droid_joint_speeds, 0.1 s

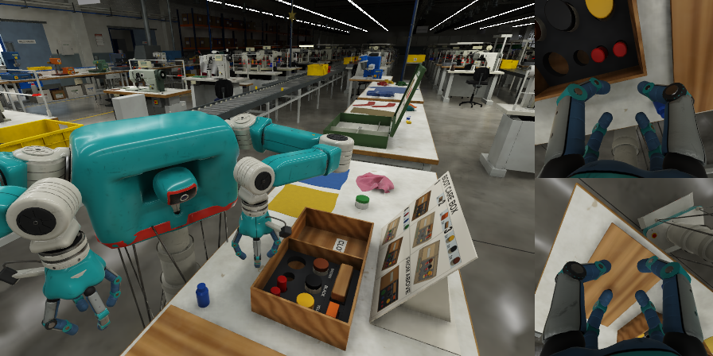R joints 87 72 -72 124 101 -87 -40, 374 -242 201, 1 0 -100, -35 94 0, 48, tips 0 -30 123, 31 0 123, 0 31 123, -31 0 123. L joints 80 42 -66 116 -91 94 59, 369 101 154, 1 0 -100, 86 -51 1, 50, tips 0 32 123, 32 0 123, 0 -31 123, -32 0 124. Torso joints 446. Base. Camera 817 -185 616, -73 52 -43, 58 81 -1

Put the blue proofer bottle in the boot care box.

[0.00, 0.00, 0.00, 0.00, 0.00, 0.00, 0.00, 0.62, 0.000, 0.000, 0.000, 0.000, 0.000, 0.000, 0.000, 0.000, 0.000, 0.000, 0.000, 0.000, 0.15, -0.47, -0.08, -0.06, -0.03, 0.01, -0.21, 0.60, 0.000, 0.000, 0.000, 0.000, 0.000, 0.000, 0.000, 0.000, 0.000, 0.000, 0.000, 0.000, 0.000, 0.000, 0.000, 0.00]
